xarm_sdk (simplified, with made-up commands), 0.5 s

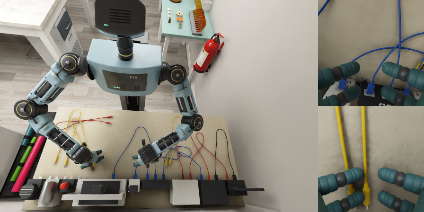R 432 -192 -1, 0 0 -100, -48 88 -1, 17, tips 19 -17 109, 19 16 109, -19 17 109, -19 -17 109. L 437 119 101, -1 0 -100, -22 98 0, 26, tips 19 21 109, 19 -21 109, -19 -21 109, -19 22 109. Base. Camera 542 84 984, -46 11 -88, 0 99 13
right.set_servo_cartesian([431.9, -191.9, -1.0, -179.7, 0.1, -151.2])
right.set_gripper_position(129)
right.move_thumb(18.6, -16.8, 109.2)
right.move_index(18.6, 16.3, 109.3)
right.move_middle(-18.6, 16.9, 109.3)
right.move_ring(-18.6, -16.8, 109.4)
left.set_servo_cartesian([436.6, 118.7, 100.8, 179.8, -0.6, -167.4])
left.set_gripper_position(198)
left.move_thumb(18.5, 20.9, 109.2)
left.move_index(18.6, -21.3, 109.1)
left.move_middle(-18.6, -21.4, 109.1)
left.move_ring(-18.6, 21.6, 109.1)
base.move(0.0, 0.0, 0.0)

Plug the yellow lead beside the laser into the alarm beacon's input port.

right.set_servo_cartesian([425.4, -179.3, -3.6, -179.6, 0.2, -151.2])
right.set_gripper_position(131)
right.move_thumb(18.6, -16.5, 109.7)
right.move_index(18.6, 16.7, 109.8)
right.move_middle(-18.6, 16.9, 109.4)
right.move_ring(-18.6, -16.7, 109.5)
left.set_servo_cartesian([436.2, 118.7, 101.0, 179.8, -0.5, -167.4])
left.move_thumb(18.5, 21.6, 109.0)
left.move_index(18.6, -22.2, 109.4)
left.move_middle(-18.6, -21.3, 109.2)
left.move_ring(-18.6, 21.3, 109.0)
base.move(-0.1, 0.0, 0.0)
